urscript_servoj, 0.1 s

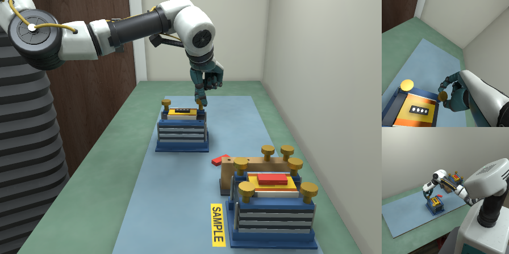R joints 21 38 80 64 -78 -51, 493 -408 123, 0 0 -100, 71 70 0, 1, tips 2 36 124, 29 58 125, 7 45 68, -10 42 61, -22 41 55. Torso joints 449. Base. Camera 97 -1089 398, 43 80 -41, 88 -48 -1
servoj([0.3578, 0.6577, 1.3966, 1.1212, -1.3675, -0.8823])
rq_move(254)
set_thumb([0.002, 0.036, 0.124])
set_index([0.029, 0.058, 0.125])
set_middle([0.007, 0.045, 0.068])
set_ring([-0.010, 0.042, 0.061])
set_little([-0.022, 0.041, 0.055])
set_torso([0.449])
set_base([0.000, 0.000, 0.0000])

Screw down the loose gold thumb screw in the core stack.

rq_move(255)
set_thumb([0.015, 0.044, 0.123])
set_index([0.023, 0.047, 0.122])
set_little([-0.021, 0.041, 0.055])
set_base([0.000, 0.000, -0.0003])
